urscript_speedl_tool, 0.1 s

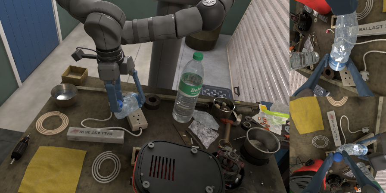R -45 470 507, 11 99 -1, 7 0 100, 29. L 5 563 624, 40 87 -29, -87 46 15, 56. Camera 648, 6 65 76, 100 -9 0

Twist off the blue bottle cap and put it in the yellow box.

speedl(in_tool([0.001, -0.002, 0.009, -0.03, -0.04, -1.02]), a=5) # right
rq_move(216) # right
speedl(in_tool([0.000, 0.000, 0.000, 0.00, 0.00, 0.00]), a=5) # left
rq_move(156) # left
